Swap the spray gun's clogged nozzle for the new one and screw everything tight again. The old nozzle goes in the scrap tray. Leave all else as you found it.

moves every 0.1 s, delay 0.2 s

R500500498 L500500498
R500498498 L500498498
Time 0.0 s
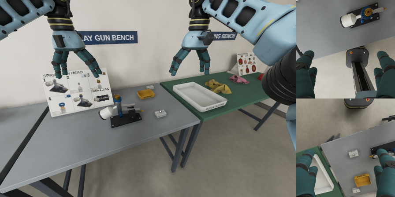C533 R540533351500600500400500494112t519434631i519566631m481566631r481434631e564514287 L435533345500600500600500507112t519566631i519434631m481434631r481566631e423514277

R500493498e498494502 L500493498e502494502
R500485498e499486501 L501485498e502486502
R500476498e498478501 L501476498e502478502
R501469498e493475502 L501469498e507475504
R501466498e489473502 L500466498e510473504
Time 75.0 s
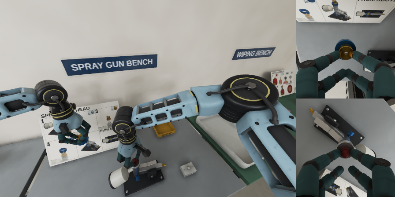C533 R481613307500600500446500416016t518484632i519516631m481512631r481489631e555535300 L427594317500600500595500532018t519518630i519484630m481496625r481505625e381537256

Rm500496500r500505500
R500499498500497500500m500496500
R500499497500491500500m500495500
R499499496500479500500t500514494i500481492m500482490r500518490
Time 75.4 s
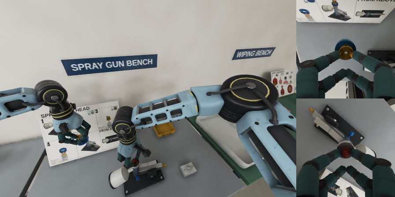C533 R481613307500600500446500416017t518484631i519517631m481508631r481494631e555535300 L427594317500600500595500532018t519518630i519484630m481496625r481505625e381537256

R499500494500467500500t500526486i500464478m500467475r500534474
R499500491500453500500t500533478i500456465m500459460r500542459
R500499489501440500500t500532480i500457466m500460462e501506502
R502499487501431500500
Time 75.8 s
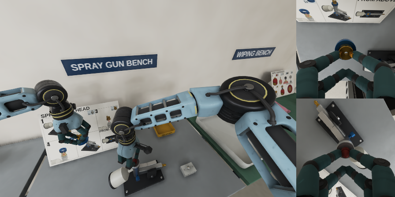C533 R481613306500600500470500405011t518486630i519514630m481505630r481496631e554536300 L427594317500600500595500532018t519518630i519484630m481496625r481505625e381537255

R504499487500426500500
R507499488500425499500
R509499489500425499500
R511499491500425500500
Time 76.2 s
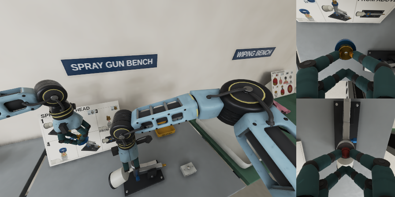C533 R481613302500600500545500411010t518487630i519514630m481505630r481496630e555538301 L427594317500600500595500532018t519518630i519484630m481496625r481505625e381537255

R512499493500424500500
R513499496500424500500
R513499498500424500500e512506501
R513499501500425500500
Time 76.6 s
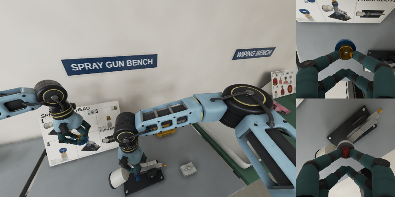C533 R484613300500600500597500477010t518487630i519514630m481505630r481496630e559541302 L427594317500600500595500532018t519518630i519484630m481496625r481505625e381537255

R512499503500425500500
R511499506500425500500
R509499508501424500500
R507499509501424500500
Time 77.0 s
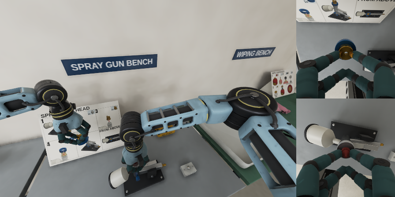C533 R488612301500600500581500559010t518487630i519514630m481505630r481496630e563544303 L427594317500600500595500532018t519518630i519484630m481496625r481505625e381537256

R505499510500424500500
R502498511500424499500
R499498511500424499500e498504501
R497497510501425500500
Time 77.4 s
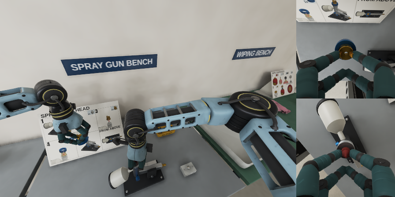C533 R490612304500600500507500600010t518487630i519514630m481505630r481496630e566547303 L427594317500600500595500532018t519518630i519484630m481496625r481505625e381537255

R494497509500425500500
R494497506500438500500
R496497503500460500500
hold
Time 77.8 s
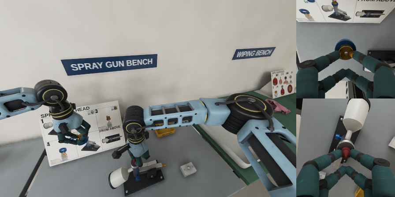C533 R489612307500600500437500577010t518487630i519514630m481505630r481496630e565549303 L427594317500600500595500532018t519518630i519484630m481496625r481505625e381537255

Rt500530482i500457465
hold
hold
R501499499500500500500
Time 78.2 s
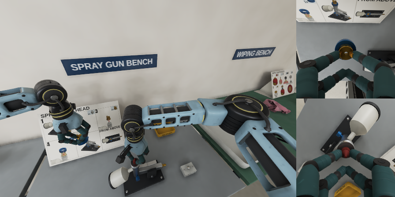C533 R488612308500600500414500551010t518487630i519514630m481505630r481496630e564550303 L427594317500600500595500532018t519518630i519484630m481496625r481505625e381537255

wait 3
R501498499500502501500t500526485i500461472m500464470r500537468
R502497498500505501500t500512495i500481491m500483490r500518489
R503497497500514501500t500499500i500501500m500501500r500499500
R504498496500524500500t500497500i500503500m500503500r500497500
R505499494500540500500t500496500i500504500m500504500r500496500 Lt500467481i500544467
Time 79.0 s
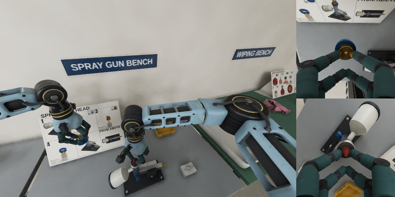C533 R488612308500600500415500552011t518487630i519514630m481505630r481496631e564550304 L427594317500600500595500532018t519518630i519484630m481496625r481505625e381537255

R507500492500554500500t500494500i500506500m500511500r500488500
R506500490500563501500t500494500m500511500r500488500
R505500489500567501500t500499500i500501500
R503500488500567501500t500501501m500505501r500495500e501494499
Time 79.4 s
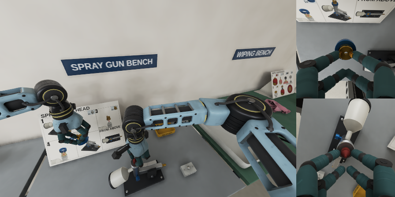C533 R489612307500600501441500581021t518481630i519519630m481511630r481490631e565549303 L427594317500600500595500532018t519518630i519483630m481496625r481505625e381537256

R501501488500567501500e499493499
R499501488500567501500e496492499
R497501489500568501500i500500501e494492499
R495500490500568501500
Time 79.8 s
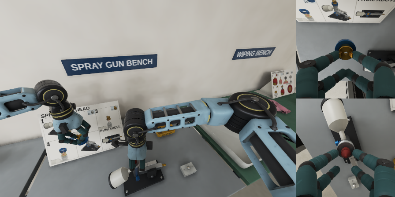C533 R490612304500600501513499599024t518480631i519520631m481520631r481480631e566547303 L427594317500600500595500532018t519518630i519483630m481496625r481505625e381537256

R494499492500564500500
R496499494499546500500
R498499497499525500500
hold
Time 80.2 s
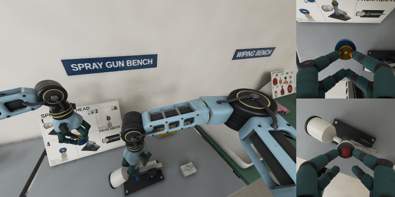C533 R488613301500600501579500562024t518480631i519520631m481520631r481480631e564545303 L427594317500600500595500532018t519518630i519483630m481496625r481505625e381537256

R501500499
hold
hold
Rt500505500i500494500m500494500r500505500
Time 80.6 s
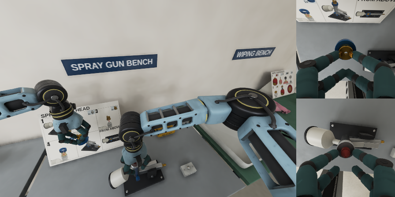C533 R487612300500600500590500543024t518480631i519520631m481520631r481480631e563544303 L427594317500600500595500532018t519518630i519483630m481496625r481505625e381537256

hold
Rt500506500i500494500m500494500r500505500
Rt500506500i500499500m500494500r500505500
Rt500501500i500499499m500494500r500505500
Rm500494500r500505500
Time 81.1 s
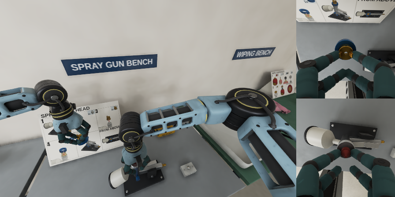C533 R487613300500600500590500543015t518485631i519516632m481515631r481484631e563544303 L427594317500600500595500532018t519518630i519483630m481496625r481505625e381537256

Rm500494500r500505500
Rm500494499r500505500
Rm500496500r500505500
Rt500503499i500498499m500498499r500501499
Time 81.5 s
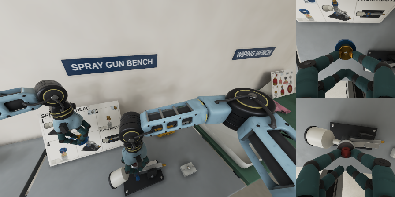C533 R487613300500600500590500543016t518485632i519517631m481508631r481490631e563544303 L427594317500600500595500532018t519518630i519483630m481496625r481505625e381537256

R502499499501497500500t500515493i500479491m500480489r500519489
R503499500501490500500t500527485i500463477m500465473r500534474
R504499501501479500500t500533478i500454463m500458459r500542461
R506498502500467500500t500532479i500455464m500459460r500541462
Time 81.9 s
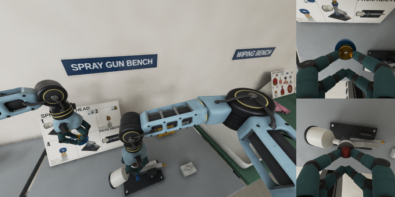C533 R487613300500600500589500545012t518487631i519515631m481504631r481494630e563544303 L427594317500600500595500532018t519518630i519483630m481496625r481505625e381537256

R507499504500455500500m500460461r500540463
R507500506500445500500t500530481
R506500508500439500500
R505499509500436500500e505504500
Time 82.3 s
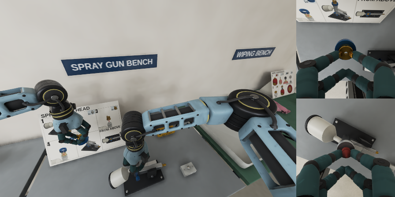C533 R489612301500600500571500570010t518488630i519515631m481503630r481494630e564545303 L427594317500600500595500532018t519518630i519483630m481496625r481505625e381537256

R503499510500435500500
R501499510500434500500
R499499509500434500500
R497499508500434499500
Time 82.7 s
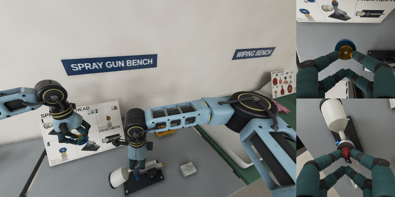C533 R490612304500600500498500600010t518488630i519515631m481503630r481494630e566547303 L427594317500600500595500532018t519518630i519483630m481496625r481505625e381537256

R495498507501435499500
R493498506501435500500
R494498504500446500500
R497499502500466500500
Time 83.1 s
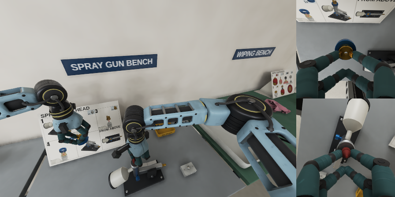C533 R489612307500600500430500572010t518488630i519515631m481503630r481494630e565549303 L427594317500600500595500532018t519518630i519483630m481496625r481505625e381537255

R499499500
hold
hold
hold
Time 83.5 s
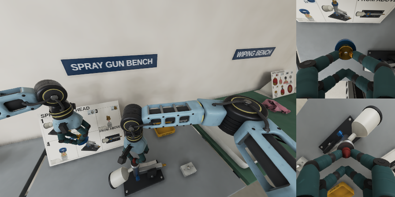C533 R487612309500600500408500540010t518488630i519515631m481503630r481494630e564551304 L427594317500600500595500532018t519518630i519483630m481496625r481505625e381537255

R502489500t501530481i500455463
R503479502500502500500
R509476512501514501500
R515482522502529501500e512488497
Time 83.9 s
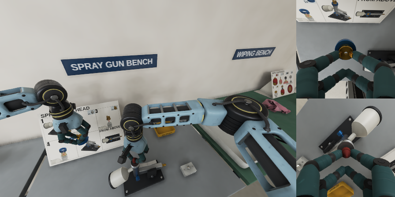C533 R487610309500600500408500540010t518488630i519515631m481503630r481494630e563550304 L427594317500600500595500532018t519518630i519483630m481496625r481505625e381537255

R519492530503544502500
R519499531503552502500
R518504530503556502500
R517505527503556503500
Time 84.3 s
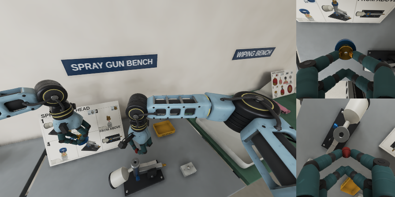C533 R491605316499600502426498568010t519488630i519515631m481503630r481494630e567547303 L427594317500600500595500532018t519518630i519483630m481496625r481505625e381537256

R516505525503557504500
R515505523503557504500
R515504522503557505500e508498498
R514504521503556505500
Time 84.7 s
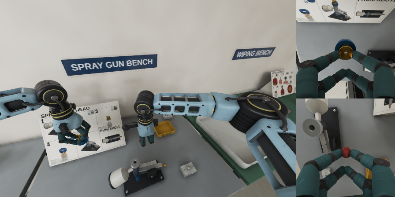C533 R497607326499600506483494598010t519488630i519515631m481503630r481494630e571547302 L427594317500600500595500532018t519518630i519483630m481496625r481505625e381537255

R514504520503556506500
R513505519503556507500
R513505519503557507500
R512505519503557508500
